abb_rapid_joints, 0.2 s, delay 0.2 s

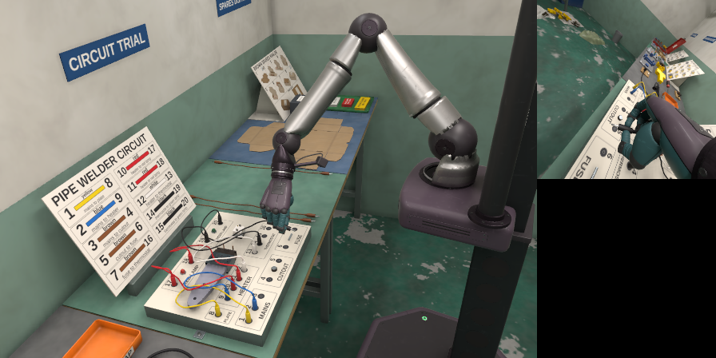R joints 9 46 42 105 22 33 -100, 407 288 900, -1 6 -100, -24 97 6, 1, tips 17 35 106, 19 56 108, 7 45 65, -10 42 58, -22 42 52. Torso joints 684. Base. Camera -59 1083 1591, 46 -73 -50, -86 -50 -7
MoveAbsJ [8.8,45.6,42.0,105.4,21.5,32.7,-99.9], vmax, fine, tool0;
g_MoveTo 0.6;
Set_thumb [17.5,34.9,106.0];
Set_index [18.9,56.0,107.9];
Set_middle [6.7,44.9,64.6];
Set_ring [-10.2,41.9,57.5];
Set_little [-21.7,41.6,52.0];
Set_torso [684.2];
Set_base [0.0,0.0,0.0];

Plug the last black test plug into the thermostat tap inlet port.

MoveAbsJ [26.7,51.3,58.5,115.5,25.1,13.0,-115.9], vmax, fine, tool0;
g_MoveTo 0.0;
Set_thumb [18.2,38.3,104.6];
Set_index [19.5,52.1,105.9];
Set_middle [6.7,44.4,64.9];
Set_ring [-10.6,41.4,58.0];
Set_little [-21.1,41.1,52.4];
Set_base [0.0,-0.1,0.0];
